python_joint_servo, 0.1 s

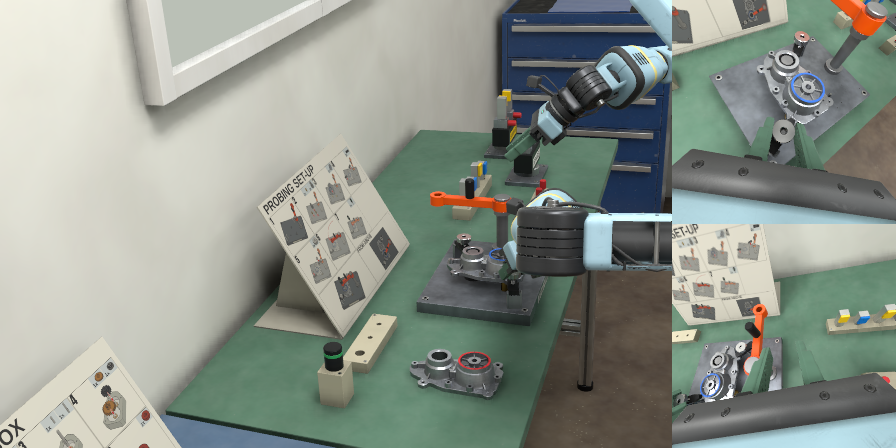R joints 135 67 -104 125 -120 60 60, 551 -286 226, 73 10 -67, 14 -99 0, 33. L joints 123 30 -114 121 -137 44 70, 490 4 92, 49 -49 -72, -71 -70 0, 29. Torso joints 431. Base. Camera 181 1522 902, 37 -83 -41, -93 -37 -8
right.servo_j([2.353, 1.173, -1.822, 2.178, -2.101, 1.052, 1.042])
right.gripper.move(0.033)
left.servo_j([2.152, 0.516, -1.991, 2.105, -2.393, 0.774, 1.225])
left.gripper.move(0.029)
torso.move(0.431)
base.move(0.000, 0.000, 0.000)

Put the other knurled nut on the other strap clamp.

left.servo_j([2.137, 0.516, -1.991, 2.102, -2.410, 0.776, 1.228])
left.gripper.move(0.017)
